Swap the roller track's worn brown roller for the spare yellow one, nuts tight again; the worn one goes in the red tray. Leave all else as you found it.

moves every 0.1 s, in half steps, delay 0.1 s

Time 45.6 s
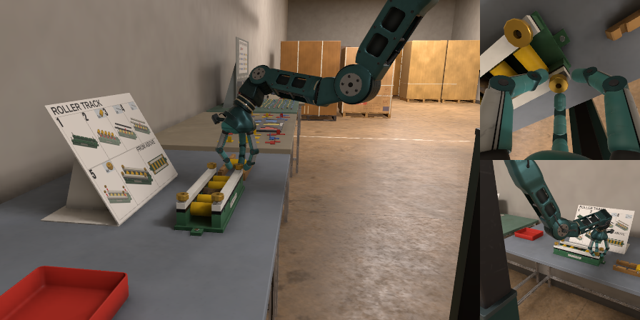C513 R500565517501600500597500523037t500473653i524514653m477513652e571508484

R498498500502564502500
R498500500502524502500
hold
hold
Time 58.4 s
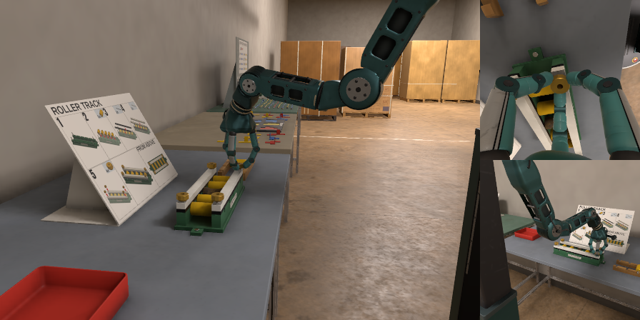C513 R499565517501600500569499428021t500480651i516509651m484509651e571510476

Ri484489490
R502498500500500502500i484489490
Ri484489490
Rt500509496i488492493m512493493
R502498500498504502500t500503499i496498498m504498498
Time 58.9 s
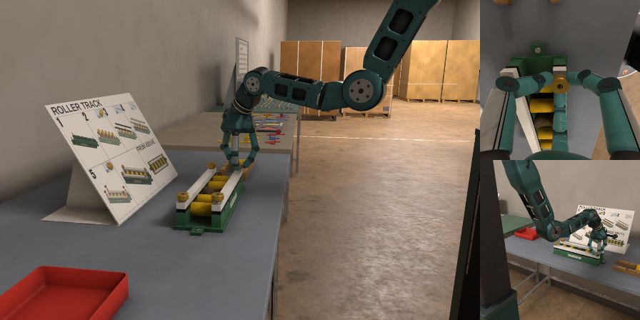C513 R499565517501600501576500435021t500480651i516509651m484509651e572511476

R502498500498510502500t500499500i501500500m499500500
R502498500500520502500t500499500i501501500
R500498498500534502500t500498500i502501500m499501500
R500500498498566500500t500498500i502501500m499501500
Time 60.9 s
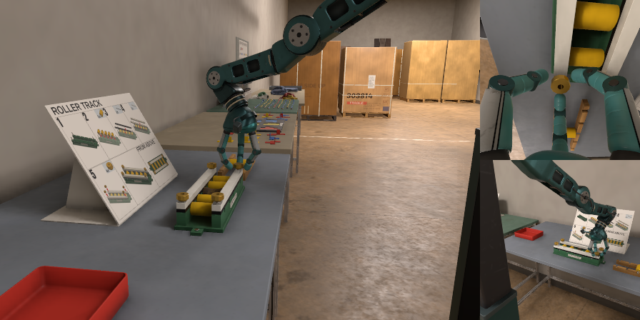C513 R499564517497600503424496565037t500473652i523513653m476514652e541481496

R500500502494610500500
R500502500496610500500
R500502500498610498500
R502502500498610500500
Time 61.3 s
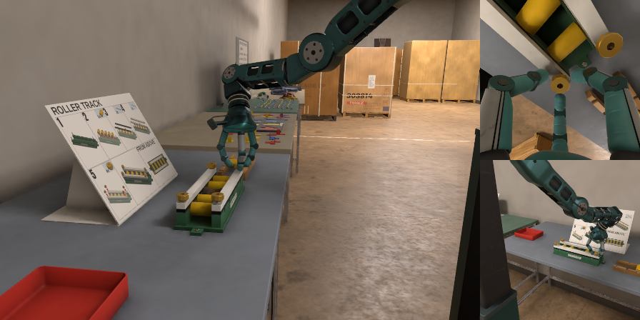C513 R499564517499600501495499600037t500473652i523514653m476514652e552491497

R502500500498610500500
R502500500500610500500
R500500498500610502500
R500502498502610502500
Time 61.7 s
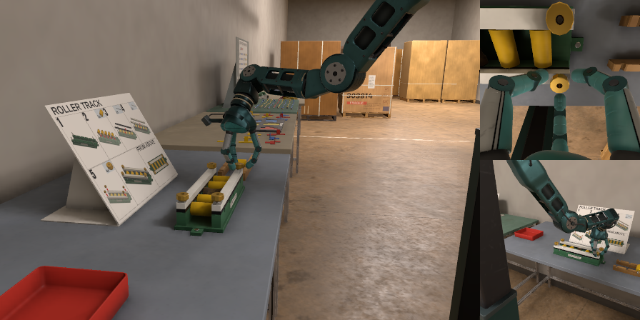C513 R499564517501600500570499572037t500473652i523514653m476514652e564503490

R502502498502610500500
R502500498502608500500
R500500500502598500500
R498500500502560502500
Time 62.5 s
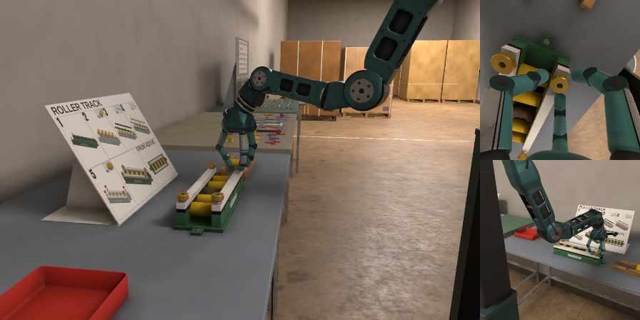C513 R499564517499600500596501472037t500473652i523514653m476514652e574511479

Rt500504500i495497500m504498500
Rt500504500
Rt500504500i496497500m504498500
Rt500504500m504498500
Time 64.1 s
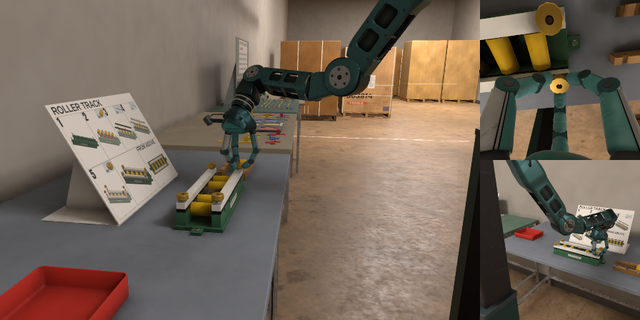C513 R499565517500600501563499577021t500480651i516509651m485509650e563503491

R500500498500388502500
R500498498502388502500
R502498498504388502500
R502498496506388502500
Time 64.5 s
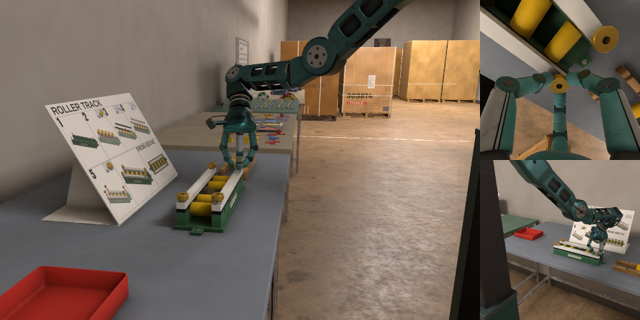C513 R499565517498600501485499599021t500480651i516509651m485509651e551490497

R502498496506386500500
R502500498506388498500
R502500498504388496500
R502500498504388496500
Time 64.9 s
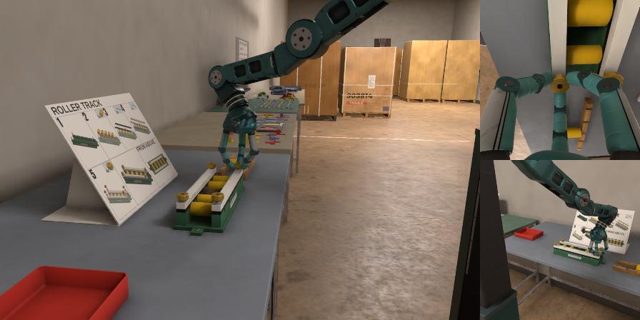C513 R499564517495600502417495555021t500481651i516509652m484509651e541481496

R502500498504386496500
R502500498504386496500
R502500500502388496500
R502500500502388496500
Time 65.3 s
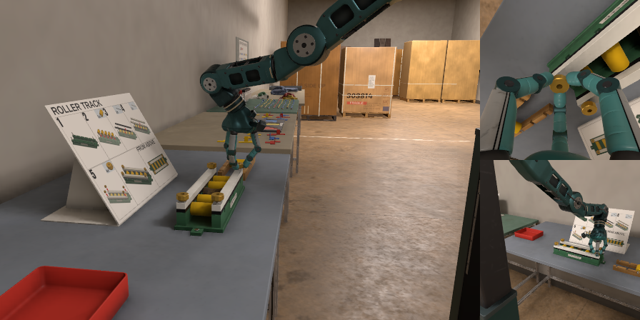C513 R499564517497600500403498475021t500481651i516509652m484509651e542487487

R502500500502386498500
R502500500502386500500i483489490m516490491
R502500500502386500500
R502500500502386502500
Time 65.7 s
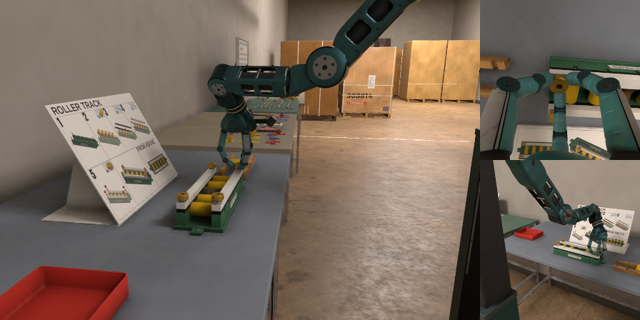C513 R499564516500600499453499412021t500481651i516509652m484509651e553500479

R502500500500386502500i483489490m515490491
R502500500500386502500i483489490m515490491
R502500500500390504500i484489490m515490491
R500500500500396504500i484489490m515490491
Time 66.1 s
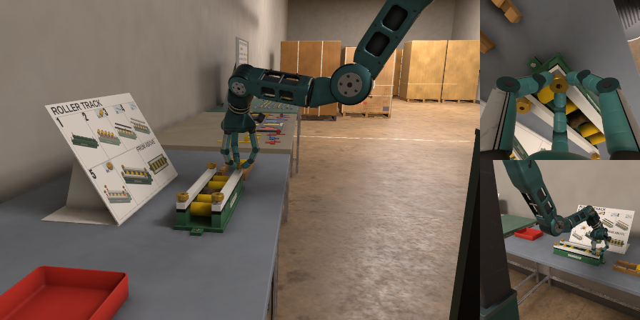C513 R499564516502600499535499406020t500480651i516509652m484509651e566508476

R500498502500432504500i484489490m515490491
R500498502500472504500t500514493i484489490m515490491
Ri484489490m515490491
Ri484489490m515490491
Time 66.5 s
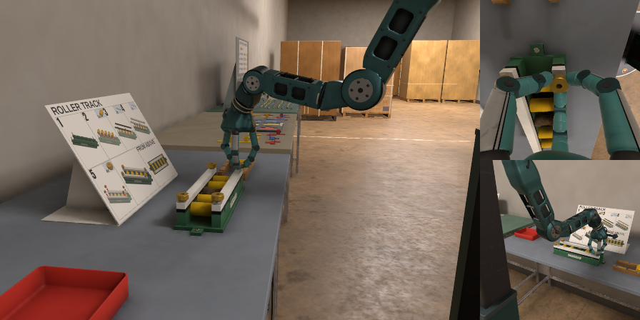C513 R500564517501600500576499435020t500480651i516509651m484509651e572510477

Rt500511495i487491493m512492493
R500498500500504502500t500504499i495496498m505497498
R500500500500508502500t500499500i501500500m499500500
R500500500500516500500t500499500
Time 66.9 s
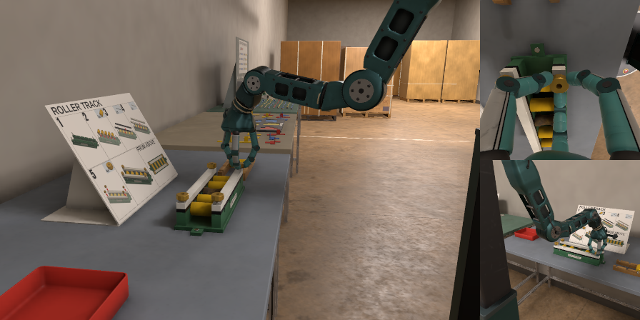C513 R500564517500600500575500434021t500480652i516509652m484509651e572511476

R500500500500528500500t500498500i501501500m499501500
R498500500500558500500t500498500i502501500m499501500
R498500500500590500500t500496500i503502500m497502500
R498500500500606500500t500497499m497502499
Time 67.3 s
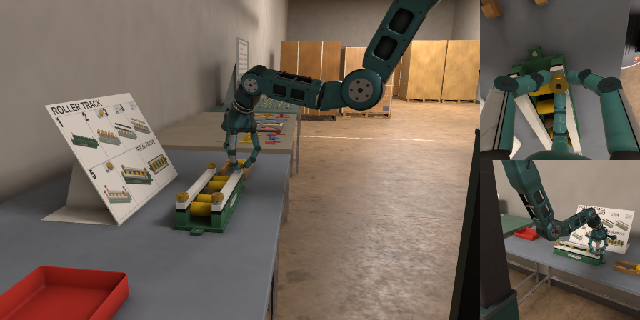C513 R500564517500600500557500418026t500477652i518510652m482511652e570510476

R498500500500610500500t500499500
R498500500500610500500t500499500i503502500m498501500
R498498500500610498500i503502500m498501501
R498498500500610498500
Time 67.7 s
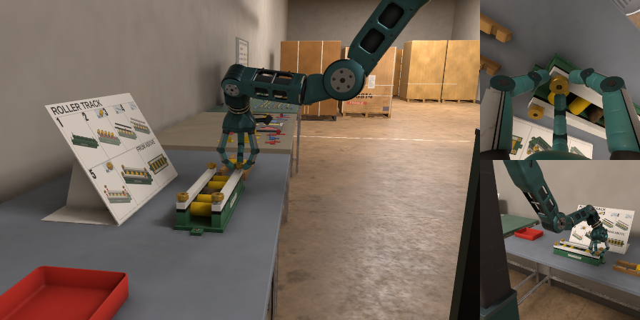C513 R499564517499600500481499402032t500474652i521512652m479512651e559504477

R498498500500610500500t500499500m498501501
R500500500500610502500
R502500502500608504500t500499501
R502498502500608504500
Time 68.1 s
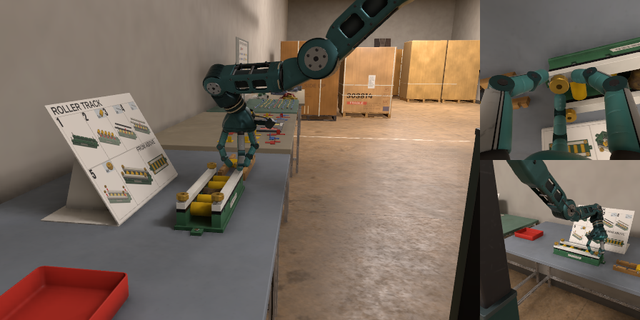C513 R499564516499600500415499447036t500473652i523513652m477513652e545492484

R502498502498610504500
R500498500498610504500
R500500500496610504500
R500500502496610504500
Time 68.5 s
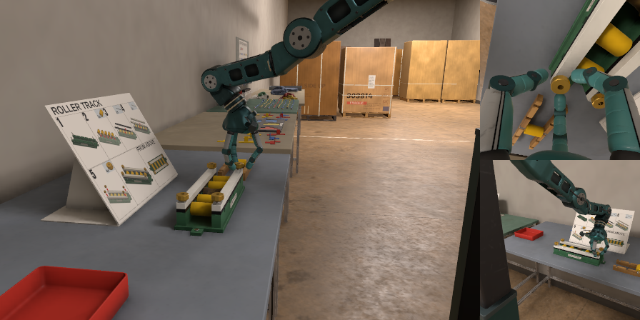C513 R499564517497600502403496525037t500473653i523513652m477513652e539481493

R500500502496610502500
R500500500494610500500
R500500500494610500500
R500500502496610500500
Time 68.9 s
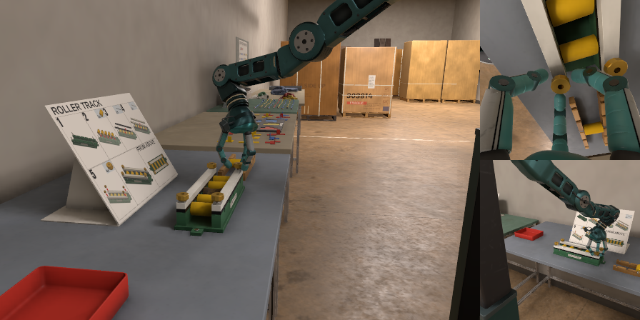C513 R499564517498600502452497588037t500473653i523513652m477513652e545485498

R502502502496610498500
R502502500498610500500
R500500500500610500500
R500500498500610500500
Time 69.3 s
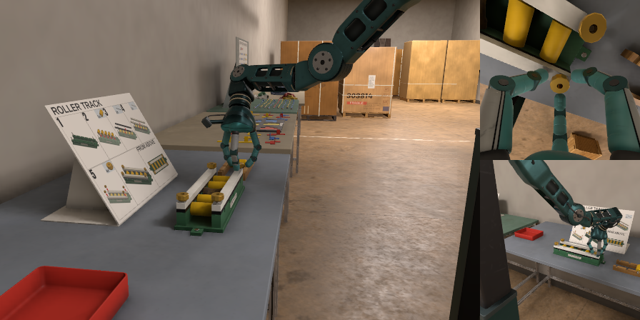C513 R499564517500600500531500595037t500473653i523513652m477513652e558497495

R500500498500610502500
R502502498500610502500
R502502500502610500500
R500500500502610500500
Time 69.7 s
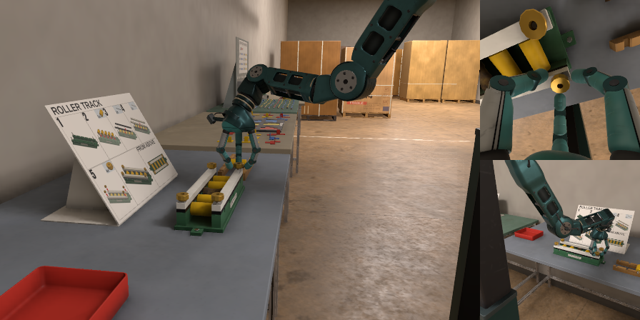C513 R499564517500600499591500542037t500473653i523513652m477513652e569507486

R500500498502604500500
R498500498500568502500
R498500500502526502500
hold
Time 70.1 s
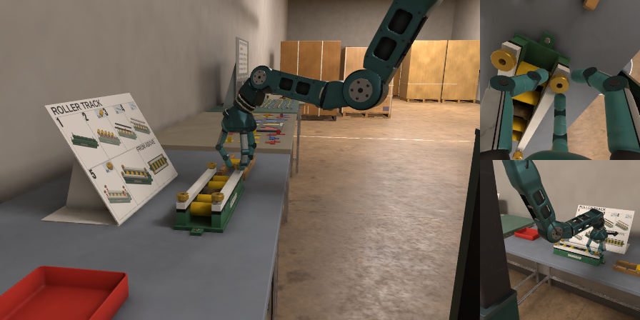C513 R499564516500600499597500474037t500473653i523513652m477513652e573511479

hold
Rt500503500i499499501m501499501
Rt500506500i494497501m506497501
Ri496498500m508495500
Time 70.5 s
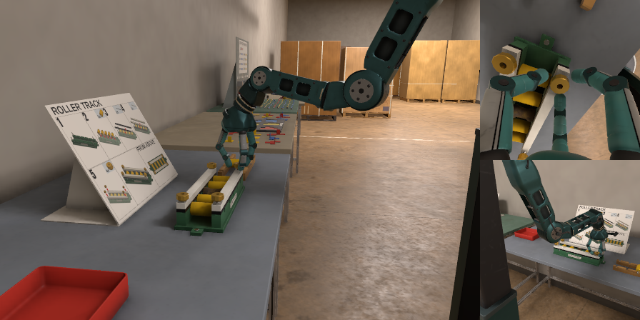C513 R499564517499600500596501472037t500473653i523513652m477513652e574511479

Rt500506500i495497500m505497500
Rt500502499i497498499m502499499
Rt500506497i492495496m507496496
Rt500509496i488493494m512493494
Rt500511495i486492493m514492492
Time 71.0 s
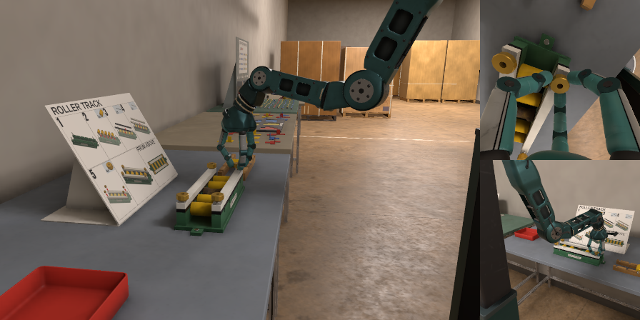C513 R499564517500600500596501473023t500480652i517510652m483510652e574511479

R500498500500496500500
R502498500500462498500m513492493
R502498500498420498500
R502500500498396500500t500511495i486492493
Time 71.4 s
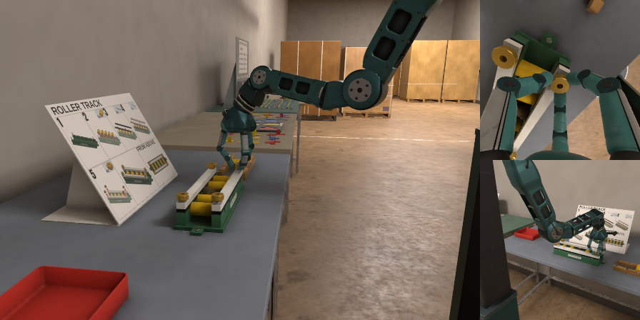C513 R499564517501600500600499492021t500480652i516509652m484509652e573510479

R502498500498388502500t500513494i484491491m515491491
R502498500500386500500t500514494i482490490m517490490
R500500500500386500500t500515493i481489489m518489489
R500498500498388500500
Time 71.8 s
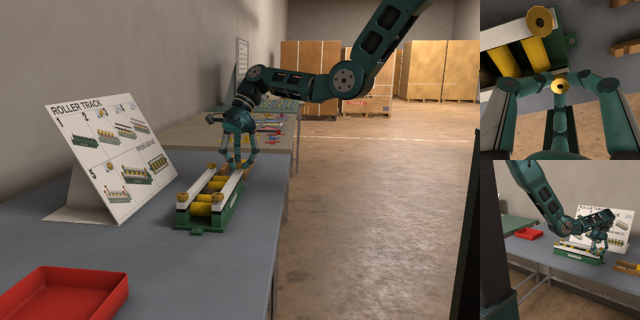C513 R499564517500600501574499567021t500481652i516509652m484509651e567505488

R500498500498386500500t500514493
R500498500500386500500
R500498500502388500500
R500498500504388500500
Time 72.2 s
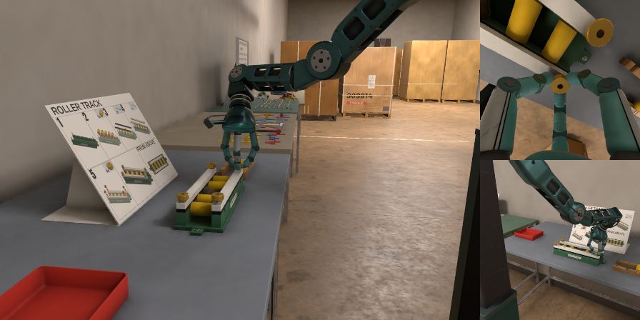C513 R499564517498600501500499600021t500481652i516509652m484509651e555494496

R500498500504386502500
R500498500504386500500
R500498498506386498500
R500498498506386498500
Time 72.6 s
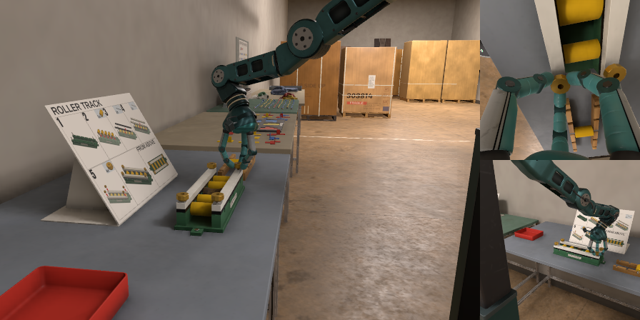C513 R499564517496600501425496567021t500481651i516509652m484509651e543482498

R500498498506388496500
R500498498504386496500
R500498498504386496500
R500498498502386496500
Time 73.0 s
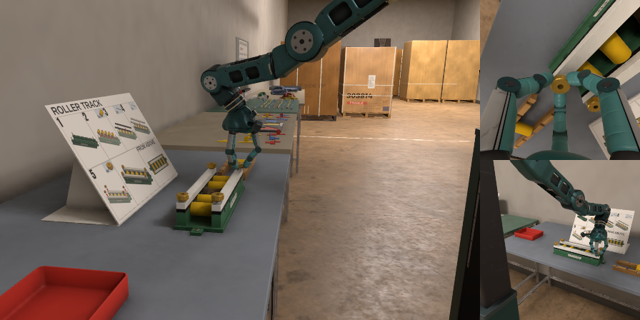C513 R499564517497600500401497489021t500481651i516509652m484509651e540484490

R500498498502386496500
R500498498502386496500
R500498498504386498500
R502498498502386502500
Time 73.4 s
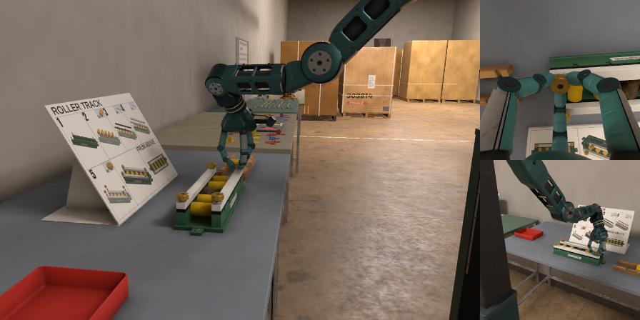C513 R499564517500600499441499419021t500481651i516509652m484509651e549496482

R502498498502386502500
R502498498502386502500
R502498498502386502500
R502498498500388504500
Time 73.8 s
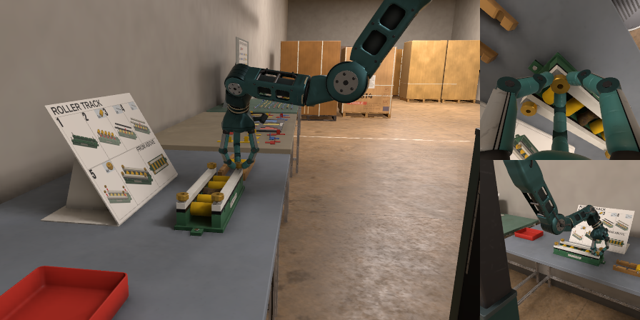C513 R499564517501600499521499402021t500481651i516509652m484509651e562506477

R502500498500392504500
R502498500502424504500
R502494500502468502500
R502494500500492502500i480490488m518490490
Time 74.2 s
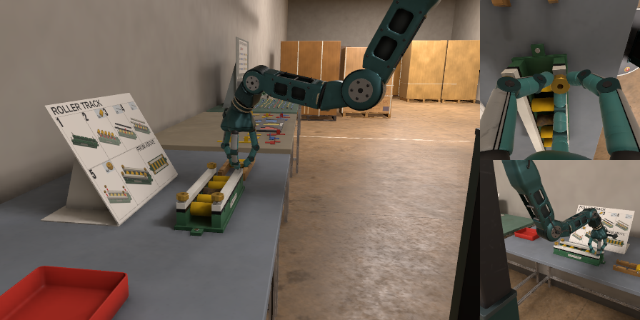C513 R499564517501600500575500434021t500481651i516509652m484509651e572510476

R500496500i480490488
Rt500511495i484492491m514492493
Rt500509496i486493493m512493494
Ri486493493
Ri486493493
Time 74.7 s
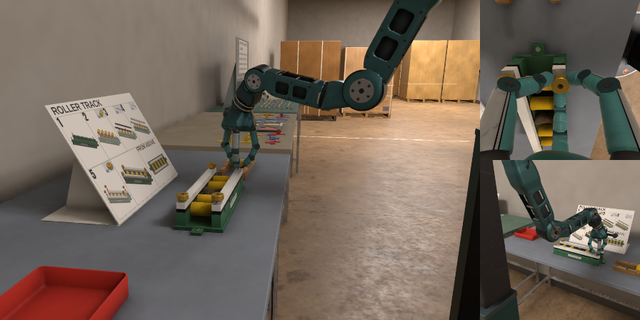C513 R499563517500600500576500435021t500481652i516509652m484509651e572511477

Ri486493493
R498498500i486493492
Ri486493492
Ri485493492
Ri485493493
Ri485493493
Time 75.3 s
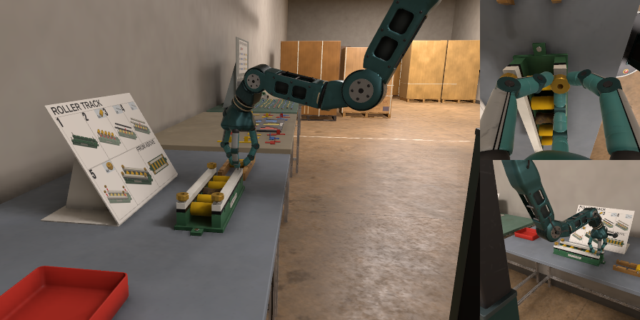C513 R499563517500600500576500435021t500481652i516510652m484509651e572511477

R500496500i485493493
R502488502500502500500i485493492
R506482508500504500500i485493492
R515486523500510500500i485493492
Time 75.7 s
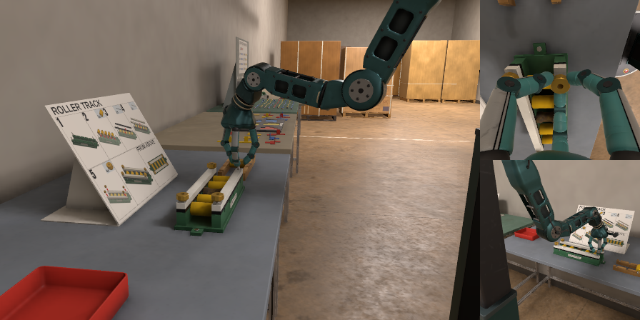C513 R499561517500600500575500434021t500481652i517510652m484509651e572511477

R526492537500514500500i485493492
R538498554500520500500i485493492
R545500566500524500500i485493493
R551504576500528498500i485494493
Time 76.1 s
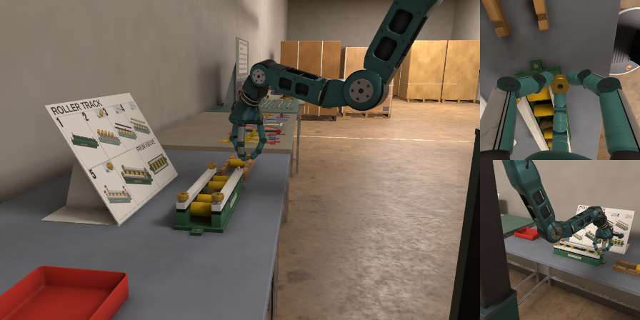C513 R506560526499600500567500426021t500481652i516510652m484509651e573511479

R555512580500532498500i485494492
R551532576500532500500t500510496i485493492
R543550562500530500500t500512495i482492491m515492493
R528560539502526500500t500513494i481491489m517491491
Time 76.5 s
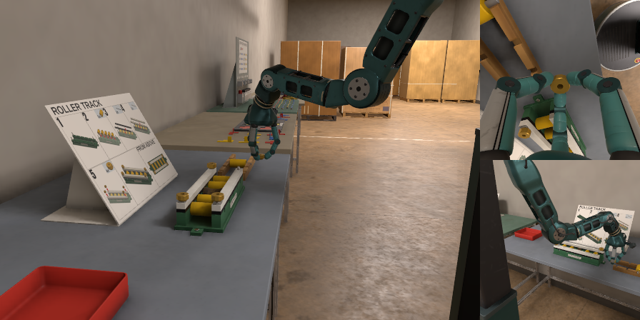C513 R517565543500600499548499413021t500481652i516510652m484509651e575510484

R513562519502522500500t500514493i480490488m518490490
R504552506502512500500i479490488m518490490
R500540500i480490488m518490490
R500530498i480490488m518490490
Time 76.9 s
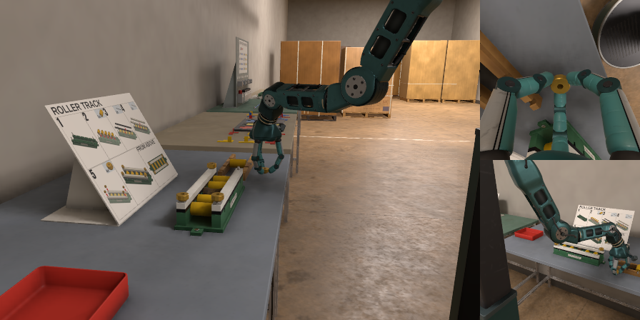C513 R519577547500600499537500407021t500481652i516509651m484509652e575509487

R500522498t500511495i483493491m514492493
Rt500509496i485494493m512494494
R500502500i485494493
Ri485494493
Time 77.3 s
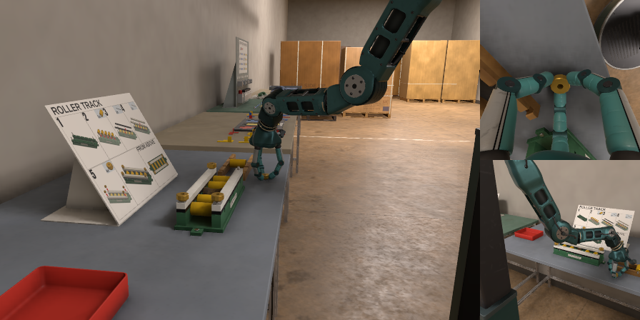C513 R519581546500600500537500407021t500481652i516510652m484509652e574509487

Ri485494493
Rt500506497i490496495m508496496
Rt500501499i498499499m502499499
Rt500499500i501500500m499500500
Rt500499500i501501500m499501500
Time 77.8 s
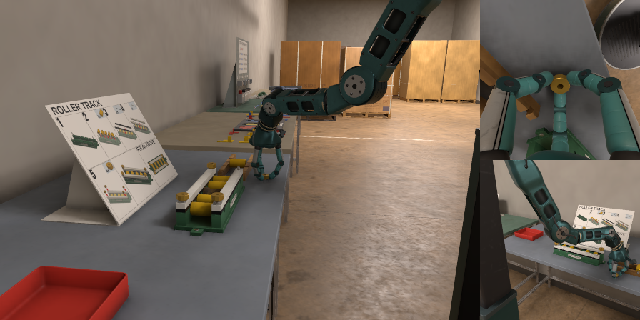C513 R519581547500600500537500407023t500480652i517510652m483510652e574509487

Rt500498500i501501500m499501500
Rt500498500i502501500m498501500
Rt500495500i505503500m495503500
hold
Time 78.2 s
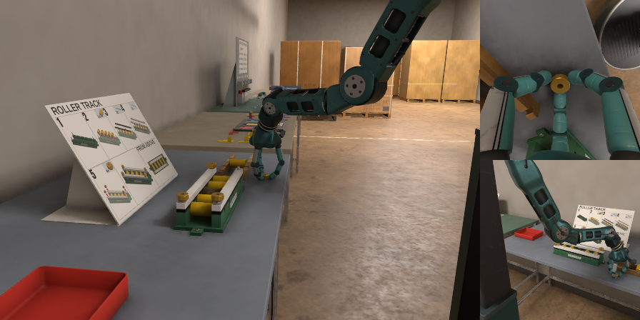C513 R519581546500600500537500407028t500477652i519511652m481511652e574509487

hold
hold
hold
R500498500
R500496500t500499501
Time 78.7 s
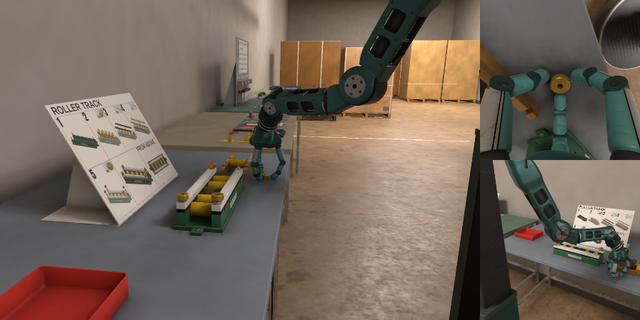C513 R520581546500600500537500407036t500474652i523513652m477513652e574509487

R500486500
R498476500500502500500m499500500
R498464498498506500500
R490456490494514500500
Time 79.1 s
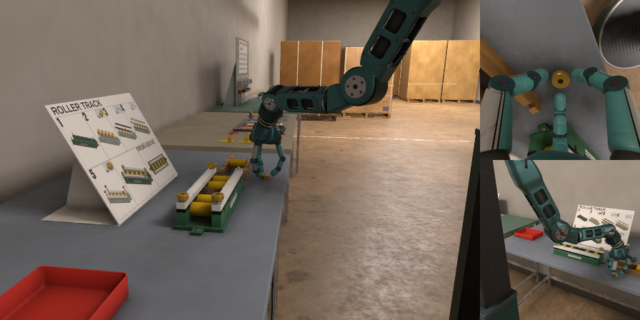C513 R519577546500600500536500407037t500473653i523513652m477513652e575509487

R475456475490524500500
R458460460486532499500
R444468446484538499500
R437480435482540497500
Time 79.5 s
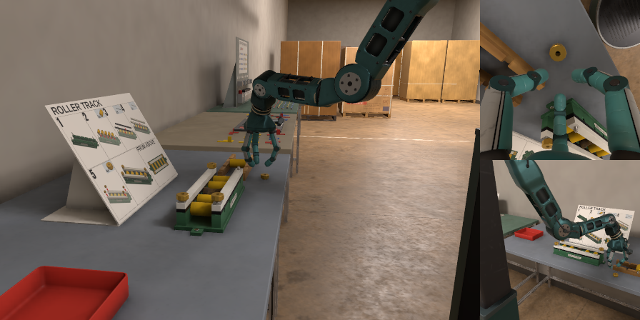C513 R513568540498600492517492402038t500473653i523513652m477514652e571507487

R441494435484538495500
R452508442486532495500
R472522455488524497500
R485528467492516500500
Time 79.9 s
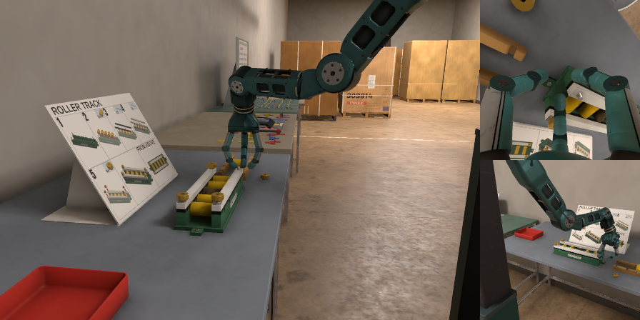C513 R501568526498598482491482402038t500473653i523513652m476514652e559501487

R493526480496508500500
R497520488
hold
R500502498
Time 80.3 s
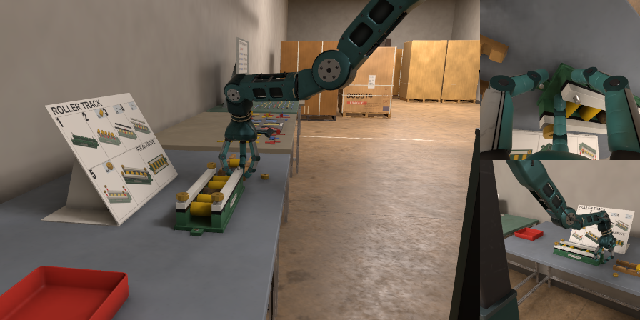C513 R500573522497598479485479403038t500473653i523513652m476514652e556500487

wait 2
Rt500505499i498499500m503498500
Rt500510499i493496500m507496500
Rt500513500i491495501m510494501
Rt500511500i490494500m510494500
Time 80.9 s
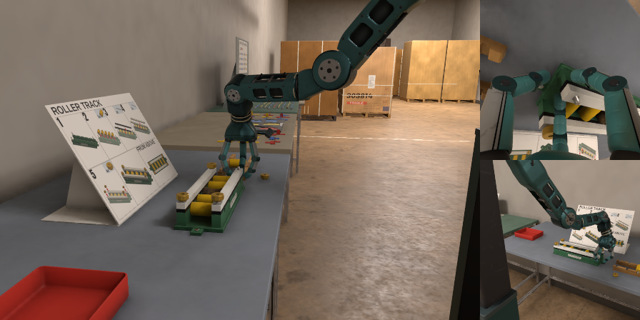C513 R500573522497598479486479403031t500477652i521512652m479512652e556500486

Rt500501500i498499499m502499499
Rt500503496i491495494m509495494
R500502500t500510493i482490488m518490488
Rt500518489i474485482m527485481
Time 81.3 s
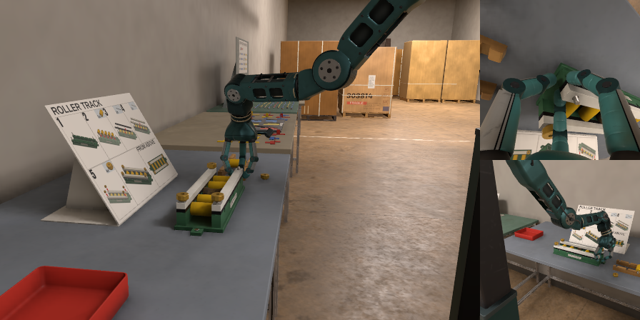C513 R500573522497598479486479403018t500486651i517510652m484509653e556500486

Rt500514492
Rt500506496
Rt500502500
hold
Rt500502499i475486483
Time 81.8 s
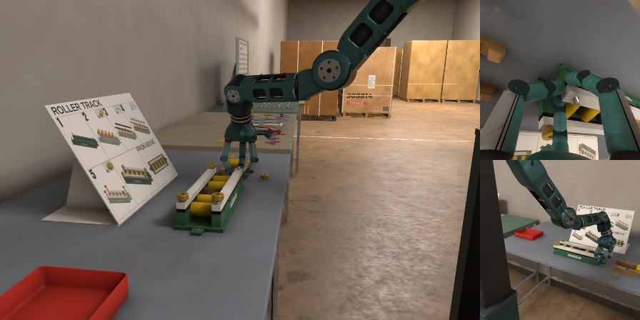C513 R500573522497598479486479403007t500499644i515509651m485509651e556500486

R500494500502500500500
R500490500
R500486500504500498500
R500482498506500498500
R500476498508500498500i474486483
